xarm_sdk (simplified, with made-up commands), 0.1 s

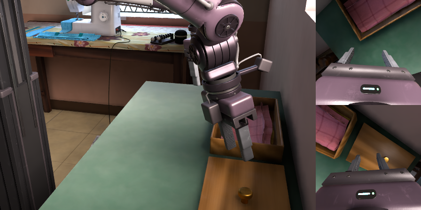R 519 -143 79, 29 3 -96, 56 -81 14, 49. L 417 206 102, 18 0 -98, -57 -82 -11, 85. Base. Camera 514 -738 428, -23 88 -41, 97 25 -1
right.set_servo_cartesian([519.3, -143.3, 78.7, 171.4, -14.5, 36.8])
right.set_gripper_position(381)
left.set_servo_cartesian([417.0, 206.2, 102.0, -173.8, -8.3, -35.6])
left.set_gripper_position(659)
base.move(0.0, 0.0, 0.0)

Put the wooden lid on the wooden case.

right.set_servo_cartesian([523.0, -166.6, 76.8, 173.5, -16.6, 25.6])
right.set_gripper_position(396)
left.set_servo_cartesian([400.7, 208.7, 104.6, -175.7, -8.9, -24.8])
left.set_gripper_position(694)
base.move(0.2, 0.0, 0.0)
